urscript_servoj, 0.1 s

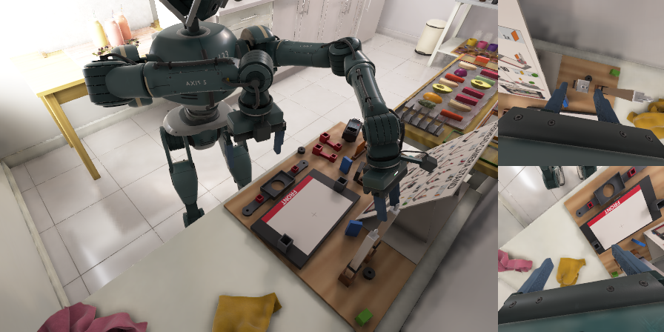R joints 115 8 -95 71 114 -97 64, 481 7 1099, 0 0 -100, 0 100 0, 110. L joints 107 27 -116 57 93 -67 -130, 686 271 1001, 41 14 -90, 33 -94 0, 50. Torso joints 360. Base. Camera 912 -192 1544, -64 28 -71, 39 92 0
servoj([2.0079, 0.1336, -1.6593, 1.2364, 1.9897, -1.6859, 1.1083]) # right
rq_move(0) # right
servoj([1.8749, 0.4729, -2.0185, 1.0029, 1.6255, -1.1672, -2.2735]) # left
rq_move(140) # left
set_torso([0.360])
set_base([0.000, 0.000, 0.0000])

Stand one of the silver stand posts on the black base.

servoj([1.8378, 0.4542, -2.0144, 0.9524, 1.6211, -1.1534, -2.2855]) # left
set_base([0.000, 0.000, -0.0001])
